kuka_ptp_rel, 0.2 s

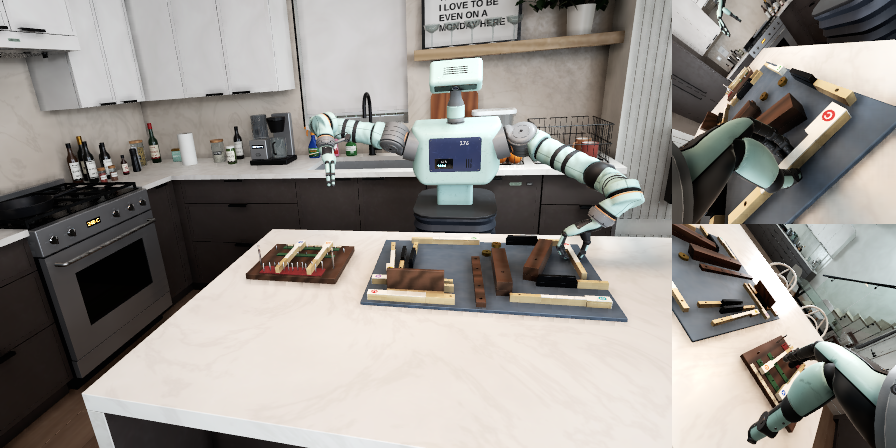R joints 135 119 -118 122 116 -70 33, 408 -391 1122, 0 0 -100, 97 25 0, 81, tips 13 -10 103, 20 89 104, 5 90 105. L joints 53 56 -30 65 136 -108 -43, 536 328 934, 0 0 -100, -2 100 0, 18, tips 12 -24 104, 20 -54 105, 6 -55 105. Torso joints 261. Base. Camera 1751 41 1450, -90 -29 -33, -28 96 -8

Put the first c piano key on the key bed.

L: PTP_REL {A1 0.01, A2 -0.01, A3 0.00, A4 -0.05, A5 0.01, A6 -0.02, A7 -0.03}
L: GRIP(13.8)
L: SET_thumb({thumb_x -0.1, thumb_y -4.1, thumb_z 0.0})
L: SET_index({index_x 0.0, index_y 3.9, index_z -0.1})
L: SET_middle({middle_x 0.0, middle_y 4.1, middle_z 0.0})
